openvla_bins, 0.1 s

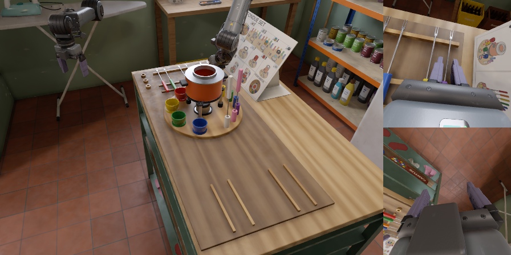R -514 -249 1219, 0 76 65, -95 -20 22, 94. L 111 -313 1434, -24 13 96, 94 -22 26, 22. Base. Camera 735, 0 -76 -65

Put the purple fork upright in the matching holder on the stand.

128 128 128 128 128 128 255 128 128 128 128 128 128 1 128 128 128
